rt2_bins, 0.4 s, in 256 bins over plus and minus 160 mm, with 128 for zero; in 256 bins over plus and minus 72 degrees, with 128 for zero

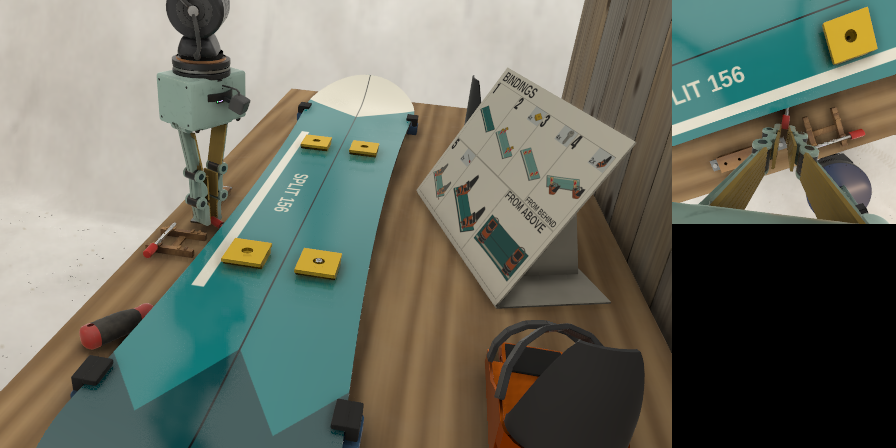R 162 -746 0, 0 -1 -100, -88 48 0, 12. Base. Camera -772 -1078 483, 88 10 -46, 14 -99 7

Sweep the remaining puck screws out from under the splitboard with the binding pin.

0 126 117 126 126 129 141 255 128 128 128
